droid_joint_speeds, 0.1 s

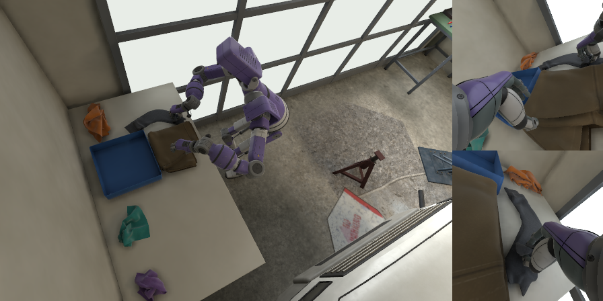R joints 85 24 -70 109 21 -105 89, 519 -54 20, 0 0 -100, 92 -39 0, 5, tips 16 42 119, 21 61 123, 4 64 123, -13 65 121. L joints 75 72 -35 115 78 -58 6, 526 265 164, 15 -8 -99, -85 50 -17, 51, tips 15 -14 124, 21 -80 126, 4 -80 126, -12 -81 122. Torso joints 368. Base. Camera 601 943 1469, -22 -43 -87, -97 20 15

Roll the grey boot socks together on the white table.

[0.00, 0.00, 0.00, 0.00, 0.00, 0.00, 0.00, 1.00, 0.007, 0.024, -0.001, 0.001, -0.019, -0.007, 0.000, -0.030, 0.001, 0.000, -0.019, 0.000, 0.00, 0.00, 0.00, 0.00, 0.00, 0.00, 0.00, 0.46, 0.000, 0.000, 0.000, 0.000, 0.000, 0.000, 0.000, 0.000, 0.000, 0.000, 0.000, 0.000, 0.000, 0.000, 0.000, 0.00]
